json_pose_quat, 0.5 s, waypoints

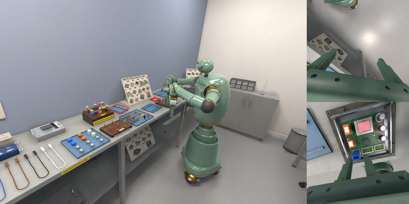R 444 -116 94, 0 1 -100, -55 -83 -1, 30. L 433 331 123, 1 0 -100, -1 100 0, 110. Base. Camera 535 1407 627, 4 -93 -37, -100 -7 7
{"right": {"position": [0.444, -0.116, 0.094], "rotation": [0.004, -0.957, 0.289, 0.002], "gripper": 0.030}, "left": {"position": [0.433, 0.331, 0.123], "rotation": [0.003, -0.003, 1.000, -0.001], "gripper": 0.110}, "base": [0.000, 0.000, 0.000]}

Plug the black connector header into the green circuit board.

{"right": {"position": [0.440, -0.314, 0.099], "rotation": [0.001, -0.898, 0.441, -0.001], "gripper": 0.026}}
